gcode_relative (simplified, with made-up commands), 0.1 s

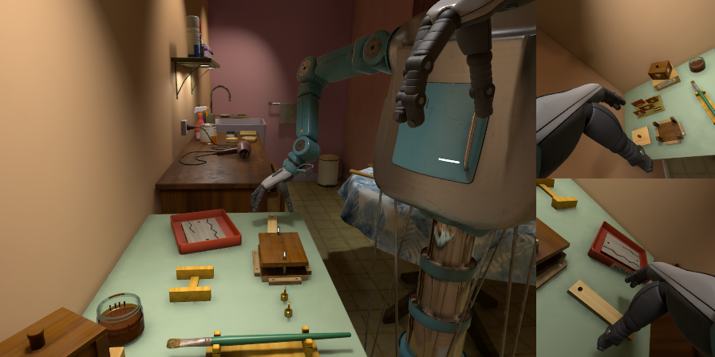R 250 -457 873, 0 0 -100, 88 -48 0, 96, tips 17 -13 123, 24 106 124, 6 106 125. L 445 247 1254, 0 0 -100, -100 0 0, 96, tips 15 12 123, 21 -106 124, 4 -106 125. Base. Camera 766 469 1279, -46 -85 -28, -88 47 1

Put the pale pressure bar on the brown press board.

T1 G91 G1 X0.0 Y0.0 Z-2.0
T1 M100 (thumb) -0.1 3.9 0.3
T1 M100 (index) 0.2 -3.1 0.5
T1 M100 (middle) 0.0 -1.9 0.0
